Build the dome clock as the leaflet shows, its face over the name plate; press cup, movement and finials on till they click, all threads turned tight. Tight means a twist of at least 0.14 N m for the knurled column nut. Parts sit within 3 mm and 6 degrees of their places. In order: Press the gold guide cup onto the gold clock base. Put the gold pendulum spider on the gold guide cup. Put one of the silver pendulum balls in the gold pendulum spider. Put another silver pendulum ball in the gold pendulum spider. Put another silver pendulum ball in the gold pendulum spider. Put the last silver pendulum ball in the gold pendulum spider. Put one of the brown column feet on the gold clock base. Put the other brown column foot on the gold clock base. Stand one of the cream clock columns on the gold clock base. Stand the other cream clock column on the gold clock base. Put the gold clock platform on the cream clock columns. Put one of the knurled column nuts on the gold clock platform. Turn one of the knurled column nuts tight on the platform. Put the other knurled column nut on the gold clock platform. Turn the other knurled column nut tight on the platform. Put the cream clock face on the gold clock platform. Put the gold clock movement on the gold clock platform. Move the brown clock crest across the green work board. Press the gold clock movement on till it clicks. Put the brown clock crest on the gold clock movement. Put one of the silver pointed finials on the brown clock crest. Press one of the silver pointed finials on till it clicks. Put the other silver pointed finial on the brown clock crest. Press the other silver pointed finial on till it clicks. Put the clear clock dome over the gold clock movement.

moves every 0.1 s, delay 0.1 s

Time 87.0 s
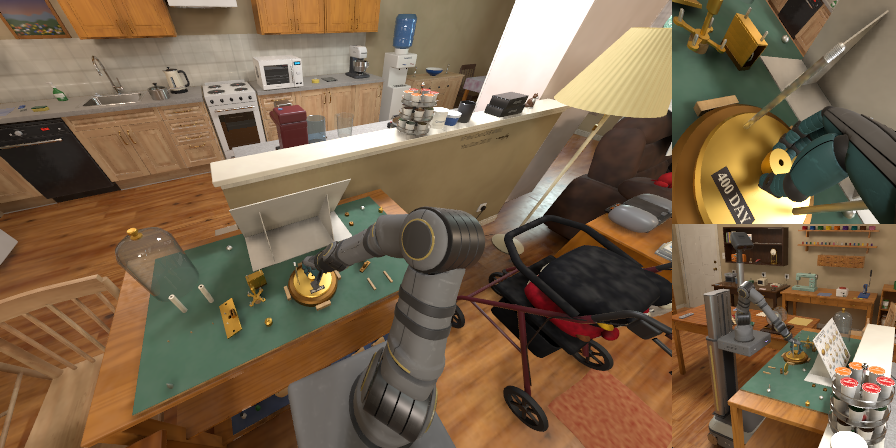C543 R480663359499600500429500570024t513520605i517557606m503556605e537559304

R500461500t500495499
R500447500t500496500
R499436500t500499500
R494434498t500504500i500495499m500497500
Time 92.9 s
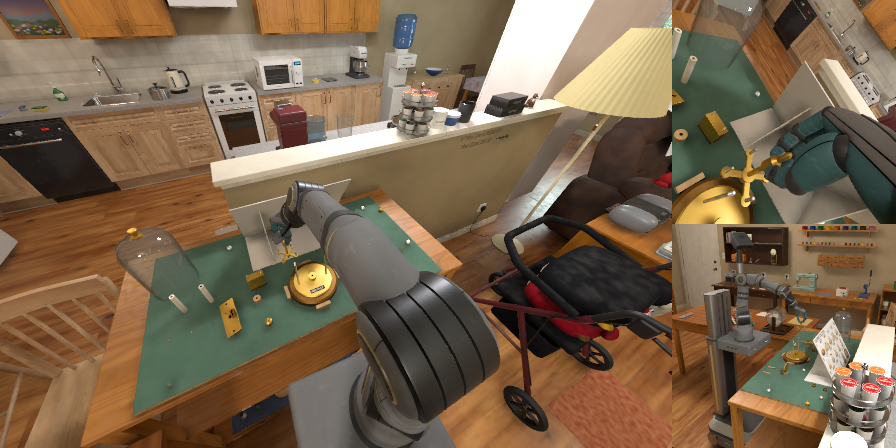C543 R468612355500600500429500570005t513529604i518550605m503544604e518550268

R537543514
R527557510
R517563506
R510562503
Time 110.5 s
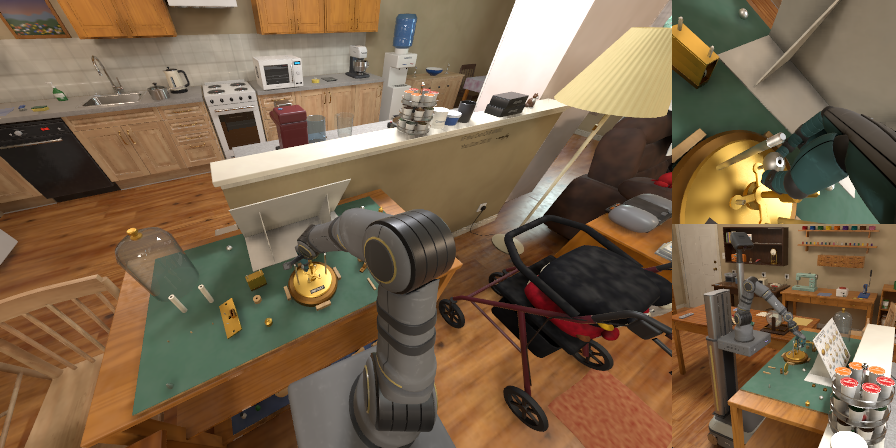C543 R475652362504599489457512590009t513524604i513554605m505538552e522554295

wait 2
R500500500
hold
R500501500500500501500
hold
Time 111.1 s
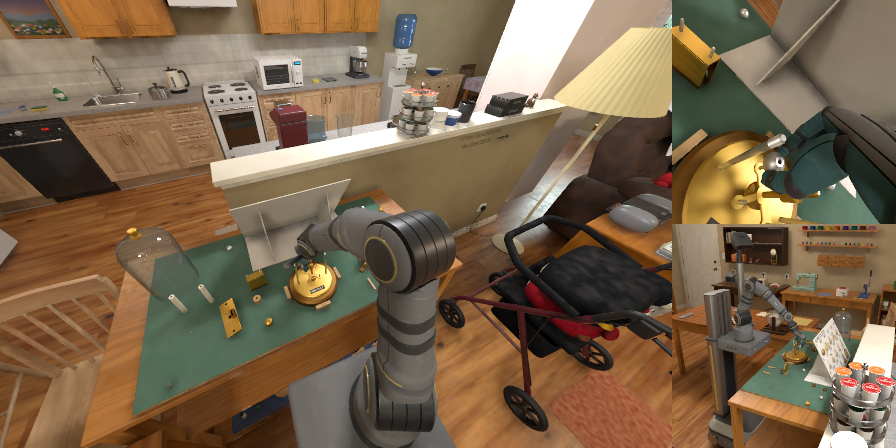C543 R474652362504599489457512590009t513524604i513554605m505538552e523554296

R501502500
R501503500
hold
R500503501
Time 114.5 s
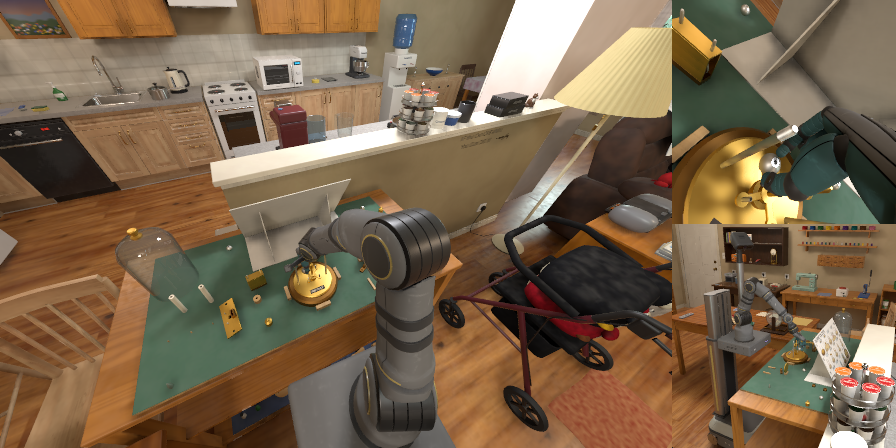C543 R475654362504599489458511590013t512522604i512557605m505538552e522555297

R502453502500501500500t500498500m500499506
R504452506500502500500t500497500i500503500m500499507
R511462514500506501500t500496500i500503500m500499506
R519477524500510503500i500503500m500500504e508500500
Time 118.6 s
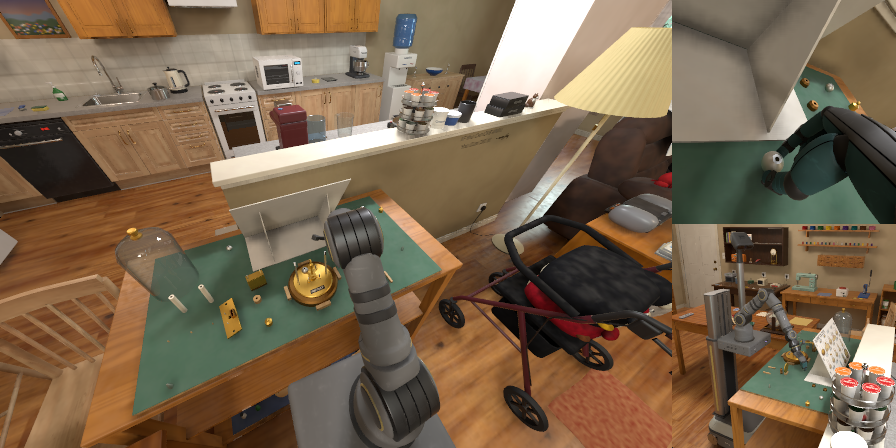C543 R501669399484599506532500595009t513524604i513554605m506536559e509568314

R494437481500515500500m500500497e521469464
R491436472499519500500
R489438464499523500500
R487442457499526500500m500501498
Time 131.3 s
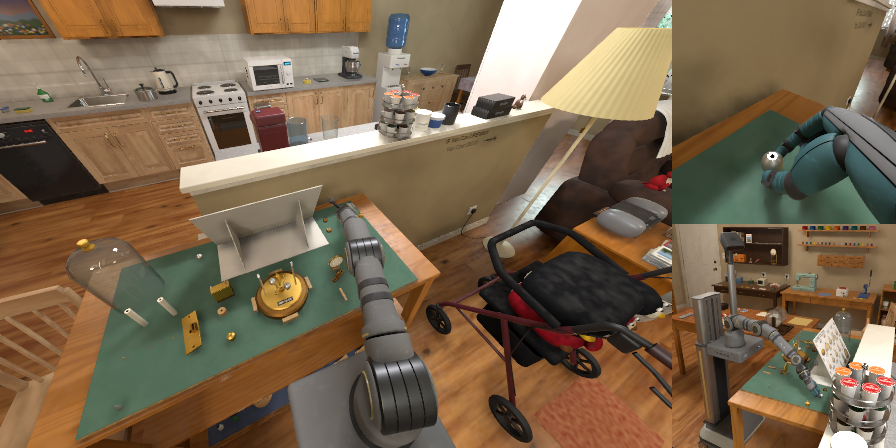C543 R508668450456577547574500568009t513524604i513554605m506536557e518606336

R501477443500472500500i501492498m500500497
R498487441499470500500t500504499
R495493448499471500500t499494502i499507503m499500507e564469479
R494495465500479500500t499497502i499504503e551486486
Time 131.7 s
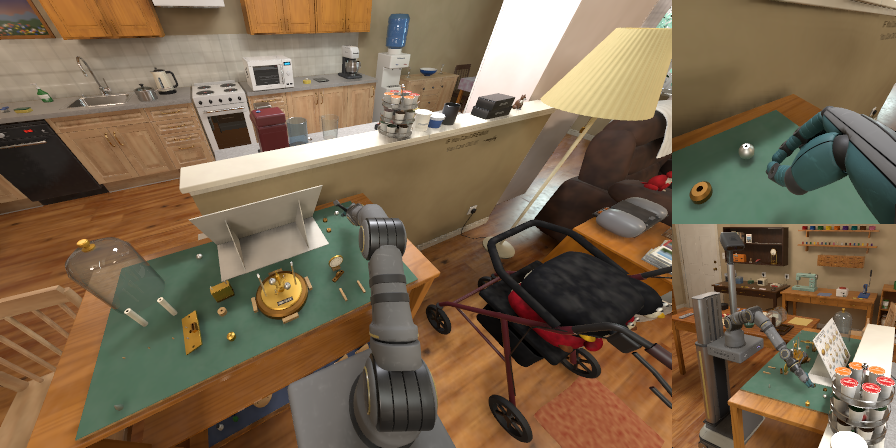C543 R509661436447577536556500583000t514533602i514545602m506536554e527585330

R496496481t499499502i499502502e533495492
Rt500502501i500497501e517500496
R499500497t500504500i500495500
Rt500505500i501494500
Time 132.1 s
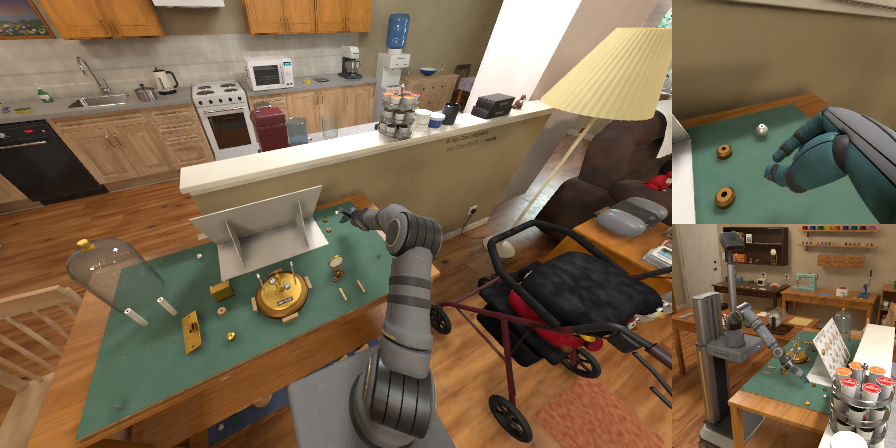C543 R507659427441577526540500592000t513531604i513549606m505536562e539581326

Ri501494499
Rt500501500i500498499
R499499507501501500500t500492500i499508500
R499499516503503501500t500487500i499514500
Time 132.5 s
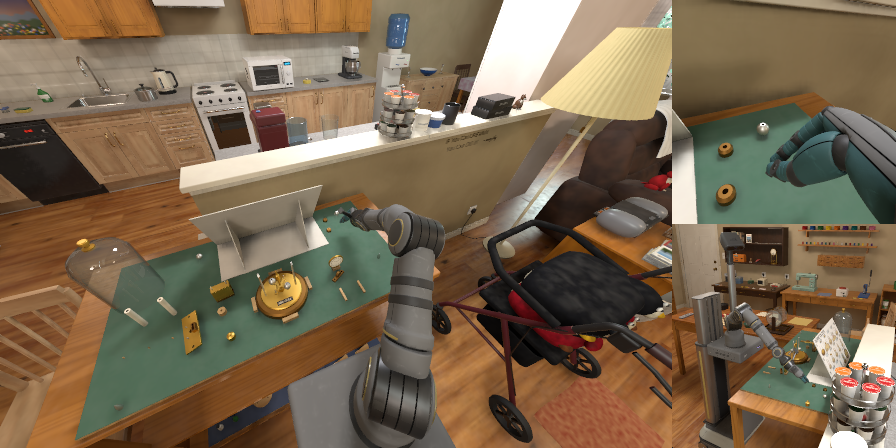C543 R507660426441577525540500592000t513534605i514544606m505536562e540581326

R498501532506507502500t500484500i499517500
R496502548511512504500
R495504561515516504500
R493504567518518504500
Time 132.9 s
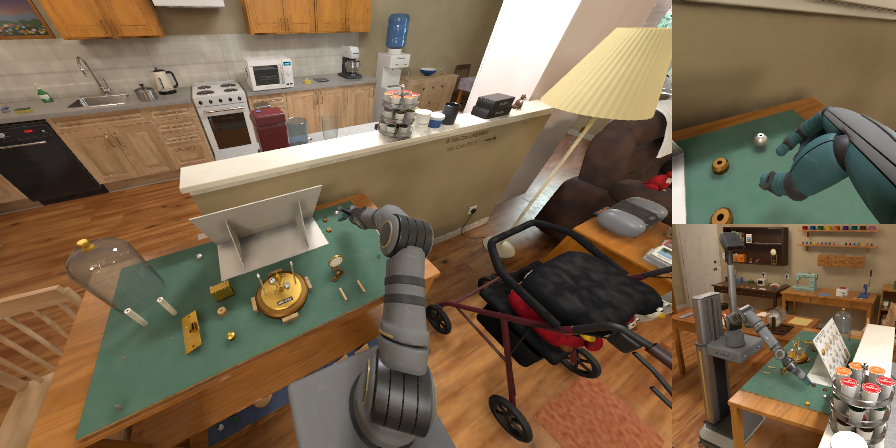C543 R507660434441574532545497589017t513519605i513560605m505536562e534585330

R491507559517515502500
R490511543513510502500
R491511525
R495508512
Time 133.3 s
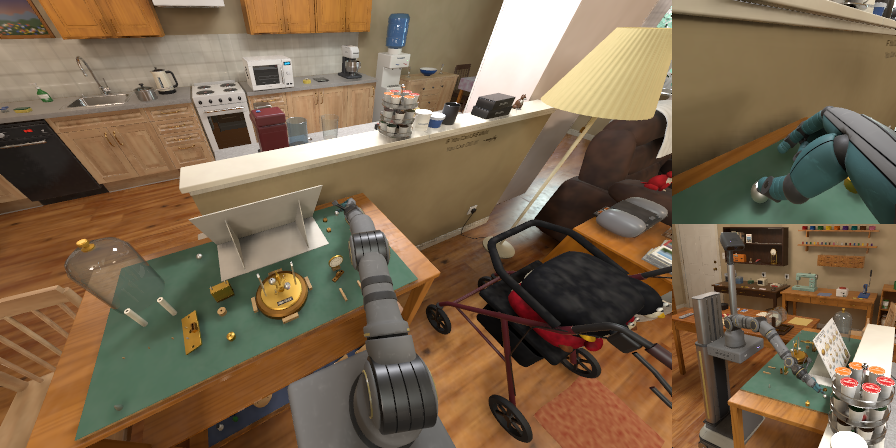C543 R506662453446565553559485579020t513517605i513562605m505536562e519604336

R498504505
R500501502501501500500
hold
hold
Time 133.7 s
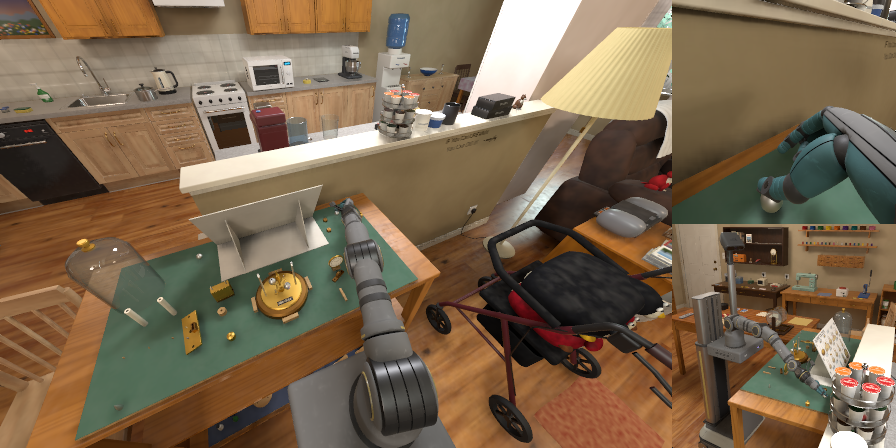C543 R504664456446563556561483578020t513517605i513562605m505536562e518611336

hold
R498505495
R496510491
R495515488
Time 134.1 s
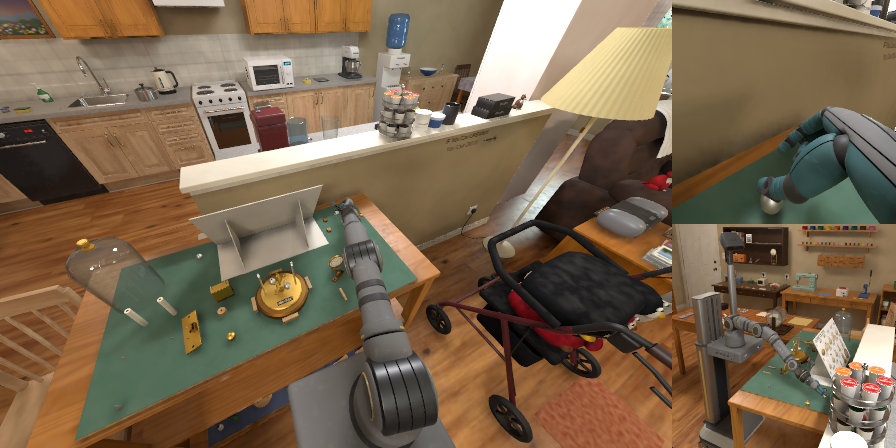C543 R504665456447563556561483577020t513517605i513562605m505536562e517612336

R495517488
R497516492
R498514495
R500509498
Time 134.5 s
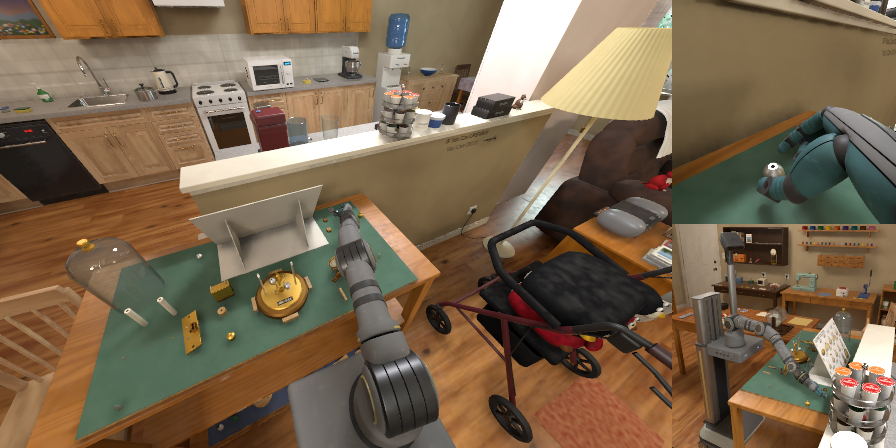C543 R503670453446563556561483577020t513517605i513562605m505536562e512611335

hold
hold
hold
R500502501496500503500t499500500i500499500
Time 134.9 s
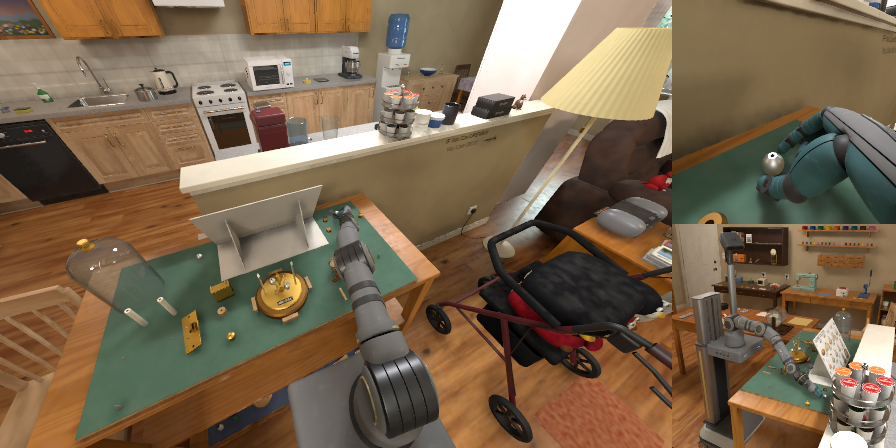C543 R502672452446563556561483577020t514517604i513562605m505536562e512612336

R500502501492500506500t499502500i500497500
R500502502489500508500t499504499i500496499
R500500502488500509500t499507499i501492499m500500498
R501498502t499510498i501490498m500500497
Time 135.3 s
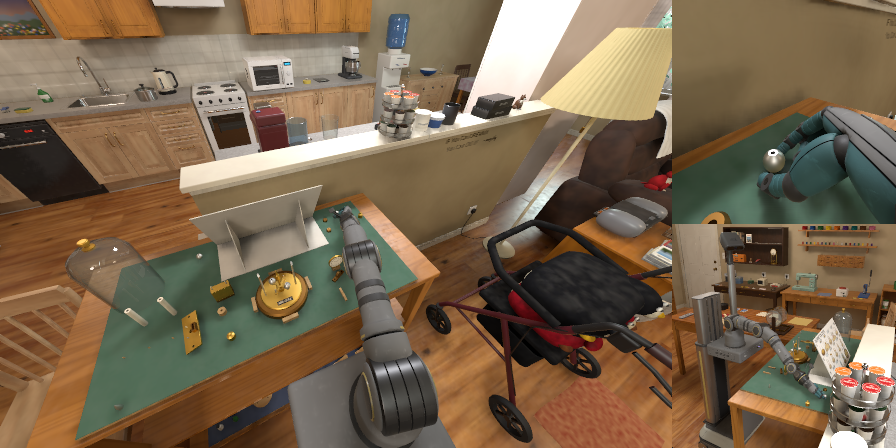C543 R502672452443564551562493578015t515520604i513559605m505536562e517612337

R502497502t499509498i501491498
Rt498495501i499504501m500500502
Rt499497501i499502501
Rt500502500i500497500m500500501
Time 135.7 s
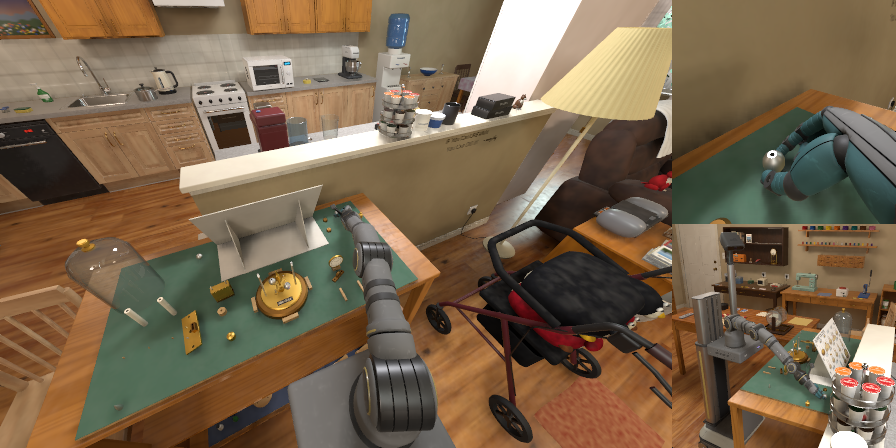C543 R502672452440564548562500578012t513522604i513557605m505536561e523612337

Rt500508498i501491498m500500497
Rt500510498i501490498
Rt500507499i500494499
Rm500500497
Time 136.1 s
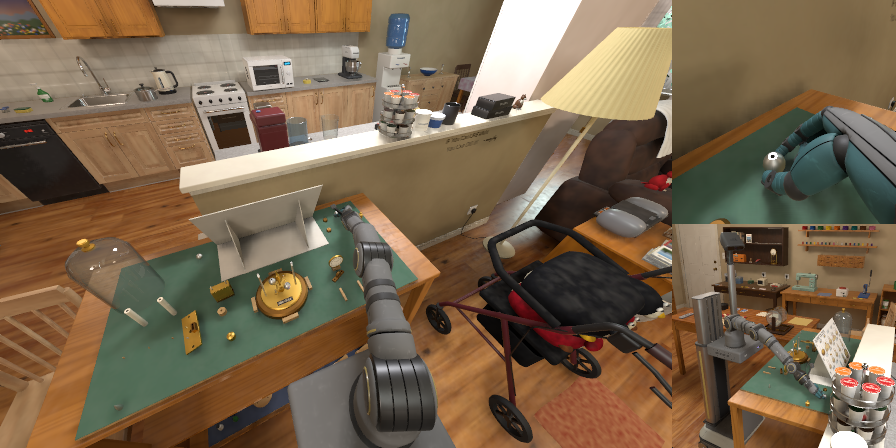C543 R502672452440564548562500579009t513524604i513555605m505536559e524612337

Rt501506499i501493498
Rt501508498i501491497m500500497
Rm500500497
Rt501509498
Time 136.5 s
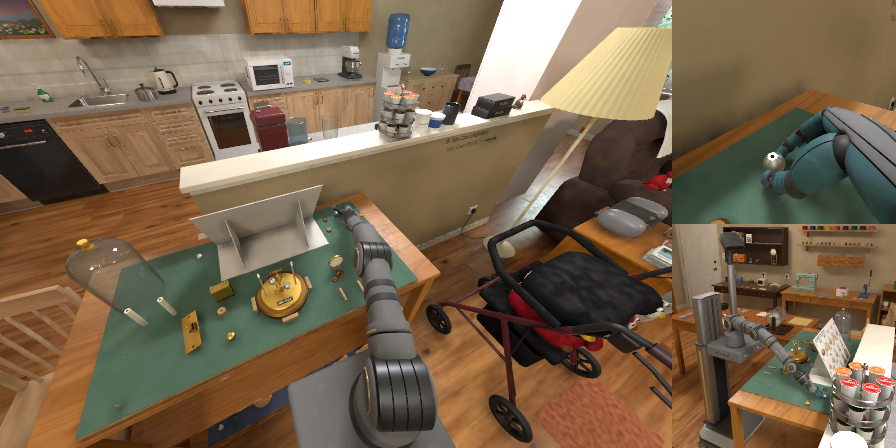C543 R502672452440564548562500579009t513524604i513554605m505536555e524612337

Rm500501498
hold
R500499499t501510498i501491498m500501499
hold
hold
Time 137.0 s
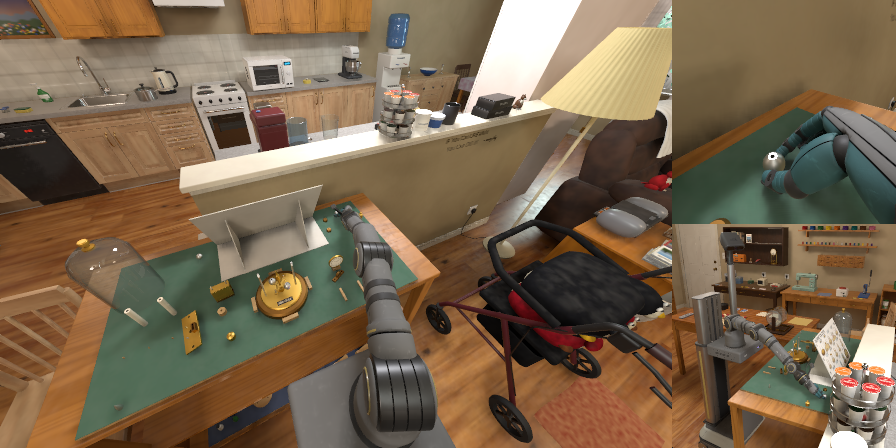C543 R502672452440564548562500579009t513524604i513555605m505537553e524612337

Ri502489497
hold
Rt501510497
R500495500
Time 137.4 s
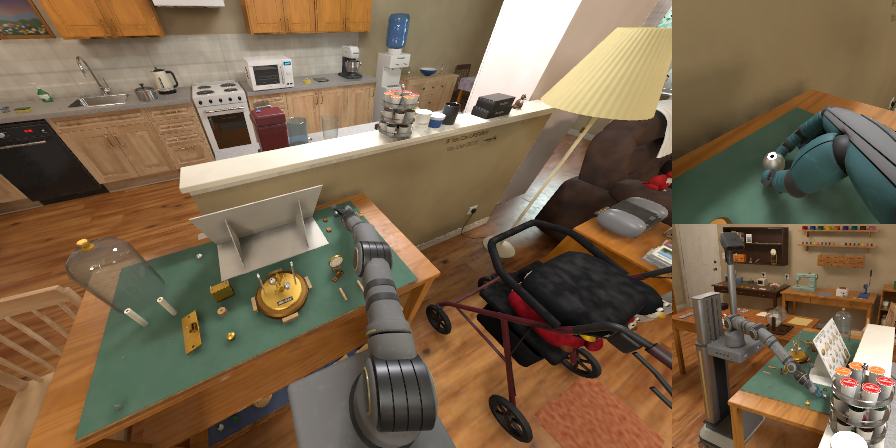C543 R502672452440564548562500579009t513524605i513555605m505537553e523612337

R500488500
R501477494500498500500
R502468483499493500500
R503467466499485500500
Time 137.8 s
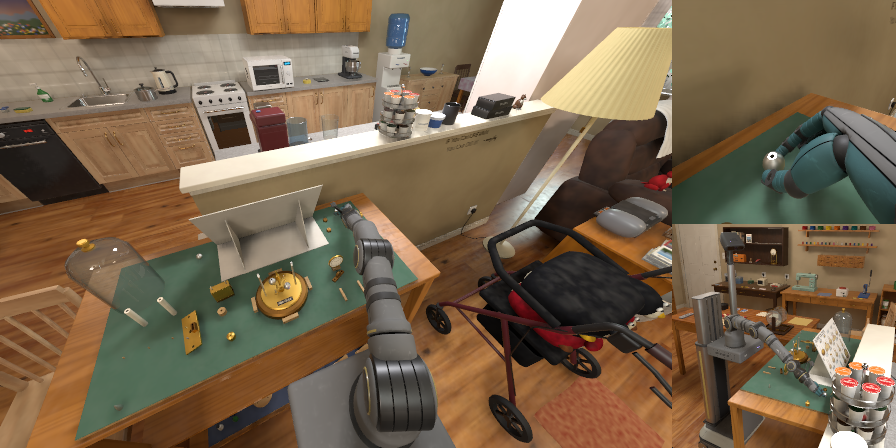C543 R502668452440564547561500579009t513525604i513555605m505537553e524609337

R503473448499477501500
R498482439499471501500
R494486442500469501500
R494485450502470501500
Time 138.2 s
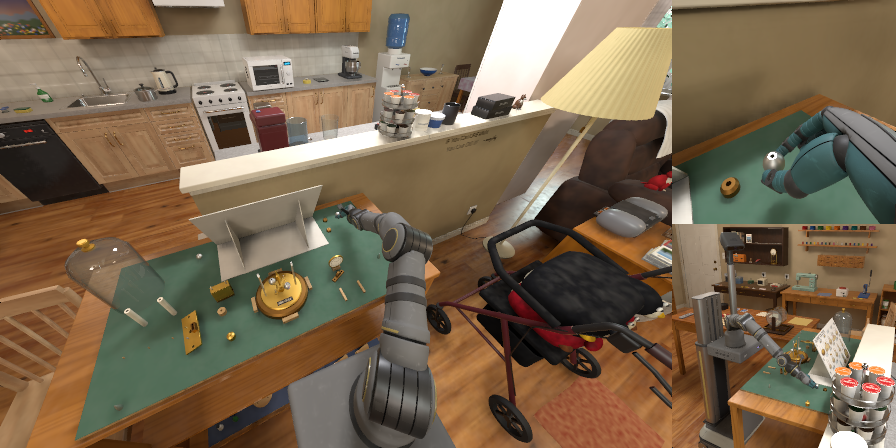C543 R503663436431565531543502590009t513525604i513555605m505538553e540595333

R496484456503471501500
R495484453503467502500
R490486445502461502500
R482488440501455502500e521567480
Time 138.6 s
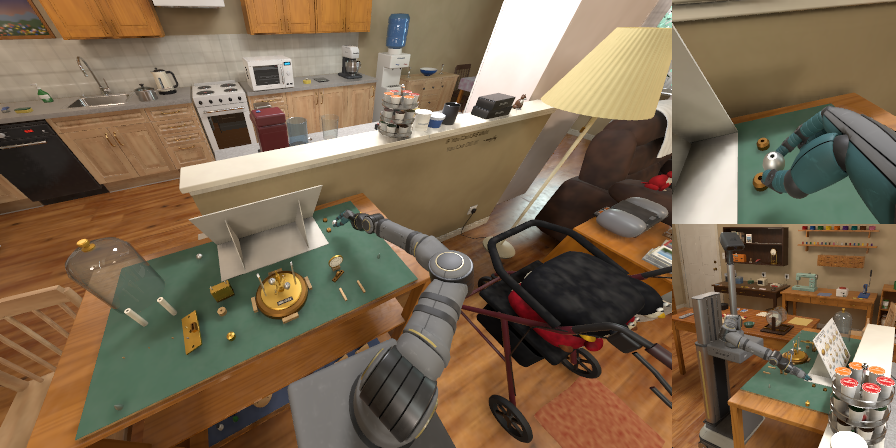C543 R500659421425565509512501599009t513525604i513555605m505537553e566608324

R476489439501452503500e504552490
R470491441501451503500e490537503
R465492443500451503500e481522512
R460492444500450502500e473511519
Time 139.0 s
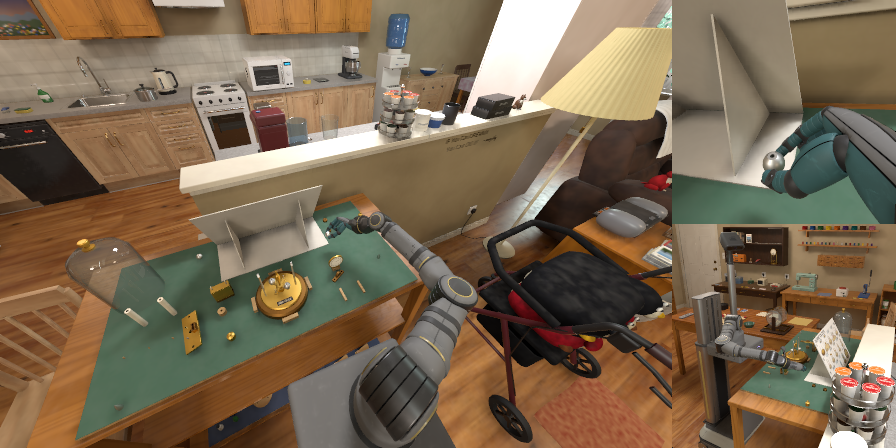C543 R493656401428564472464500593009t513525604i513555605m505538553e571626319

R457492444499451501500e466505525
R453492444499451501500
R450492443499452501500
R448492443499455501500
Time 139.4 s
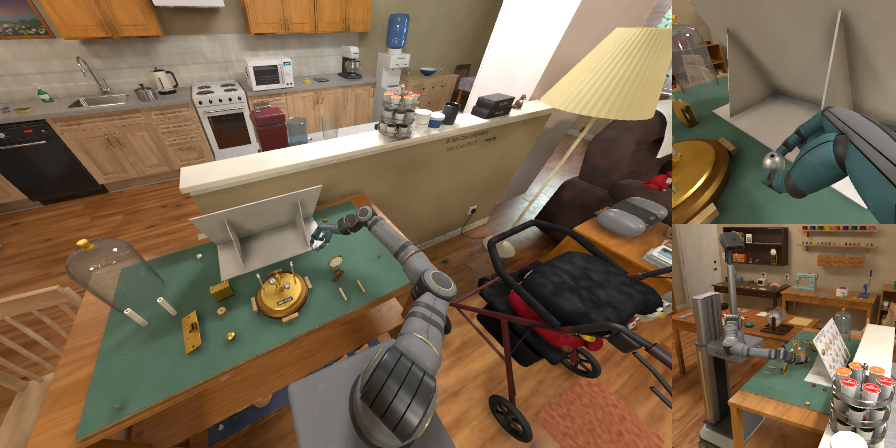C543 R480654383451563440423500563009t513525604i513555605m505537553e562628325

R448492442499458501500
R451493444499464500500e458498517
R455493448499470500500
R465497460499479500500
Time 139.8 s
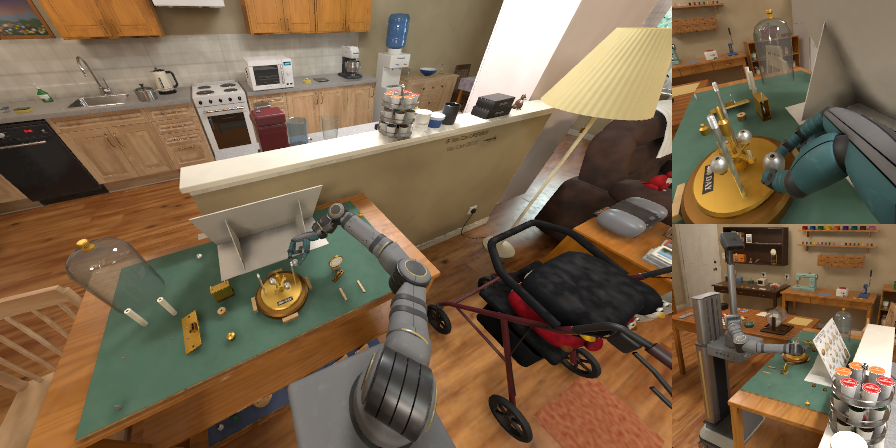C543 R465652364481563425403500524009t513525604i513555605m505537553e548626332

R476499472499486500500
R488501485
R495501493
hold
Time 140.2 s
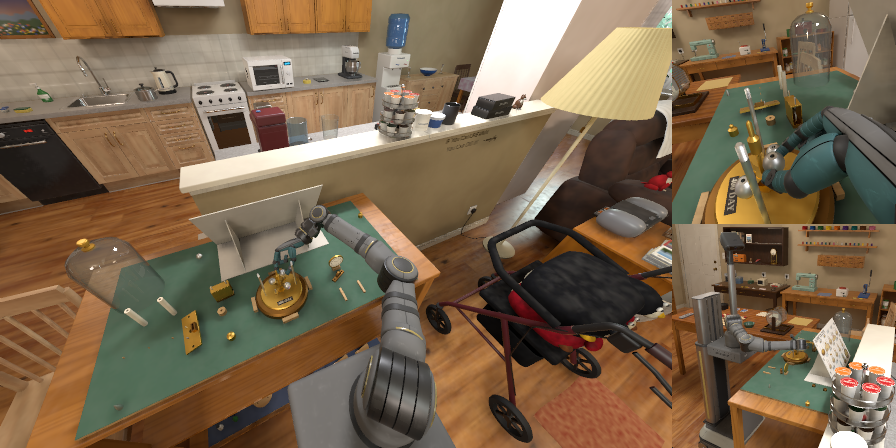C543 R458651356493562422400500508009t513525604i513555605m505537553e541626335

hold
hold
R500502502500500502500
R500503504
R499504504500500502500
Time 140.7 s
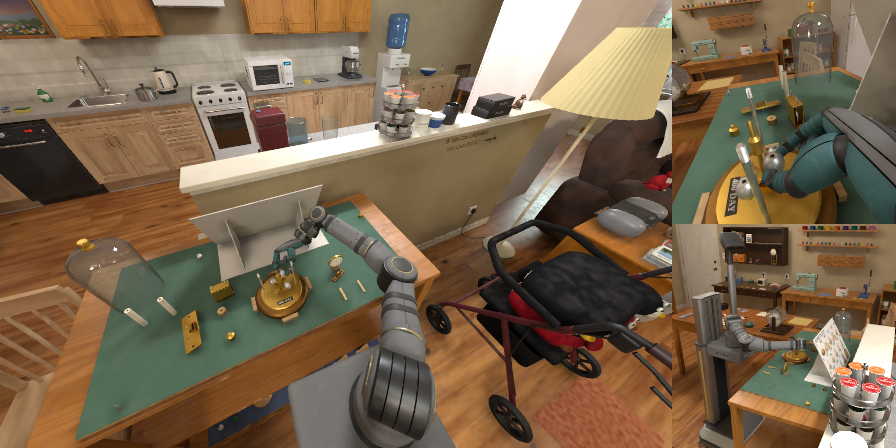C543 R458652355493562422400500508009t513525604i513555605m505538553e541627335

hold
R500501501
hold
hold
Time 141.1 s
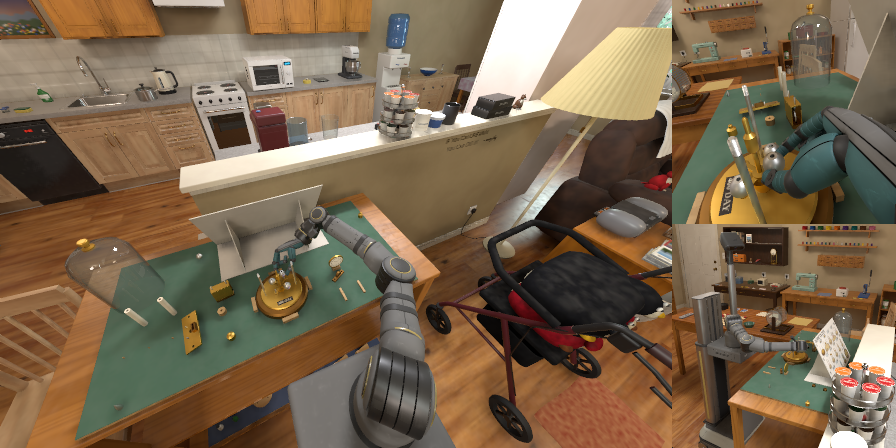C543 R458653356492562422400498508009t513525604i513555605m505537553e540627335

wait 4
R501501501
R501502501
Rt502511497
R500502500
R500502500
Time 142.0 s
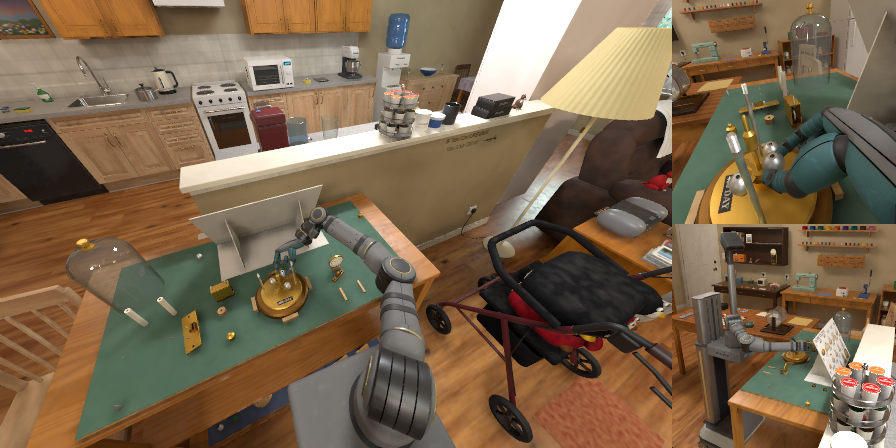C543 R458653357492562422400498508009t513525604i513555605m505538553e540628335

R500502500
R500502500
R500502500
R500503500
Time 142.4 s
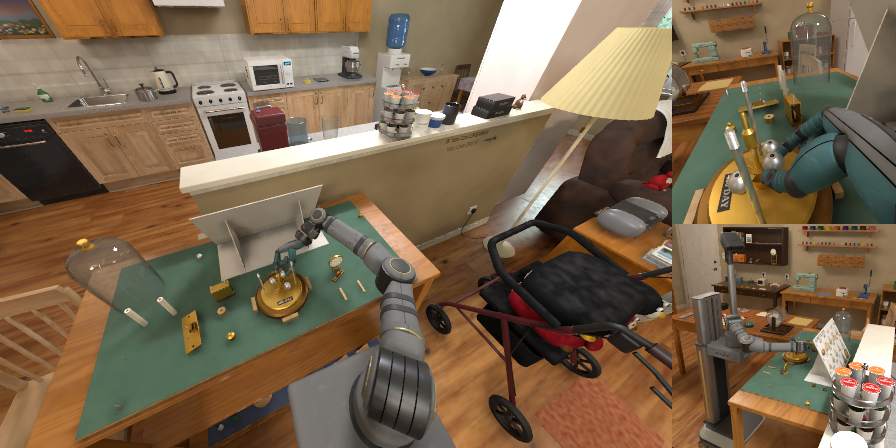C543 R458654356492562422400498508009t513525604i513555605m505538553e540628335

R501503500
R501504500
R501505500
R501507500
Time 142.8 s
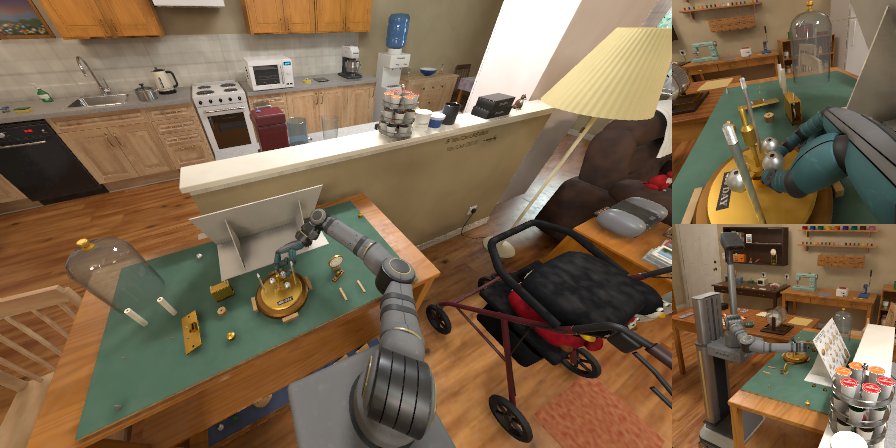C543 R458655356492562422400498508009t513525604i513555605m505537553e540628334

R501507500
R501505500
hold
R500501500
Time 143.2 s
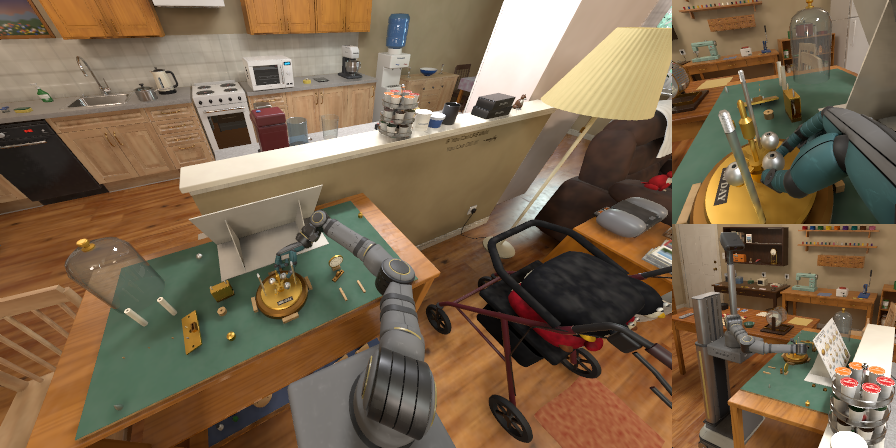C543 R458657356492562422400498508009t513525604i513555605m505537553e540629334

hold
hold
hold
R501500500500501500500t501506498i501493498
Rt500501500i500499500
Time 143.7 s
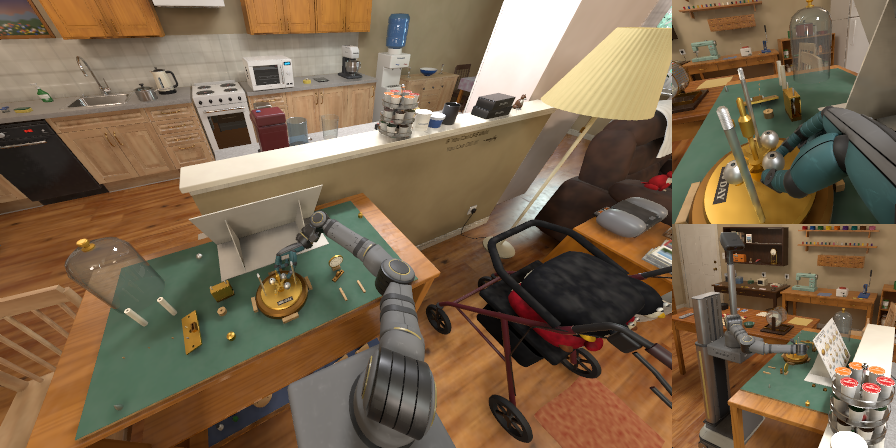C543 R458657356492562422400498508009t513525604i513555605m505538553e540629334

R501499500t500499500i500501500
R500497500500499500500t500499500i500502500e500493501
R500489500t500498500i500502500
R500479500t500497500i500502500
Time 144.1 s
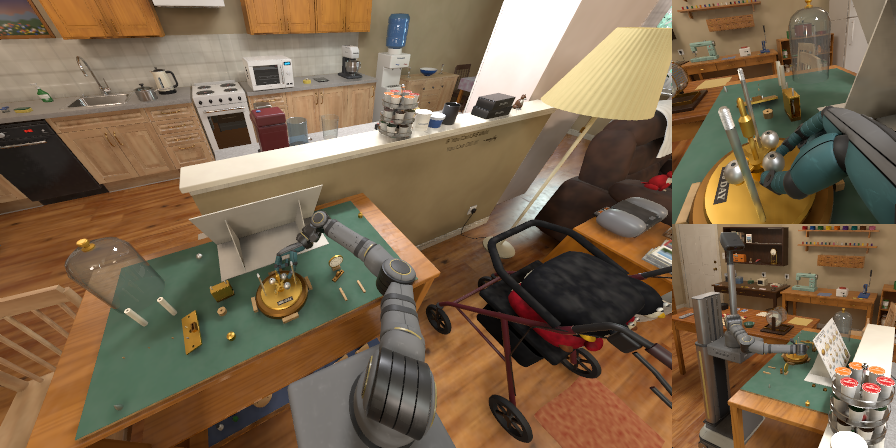C543 R458657356492562422400498508012t513523605i513557605m505538553e540629334

R500463500i500502500
R500451500t500497500m500499504
R500442500m500498506
R500439500m500499506e500474501
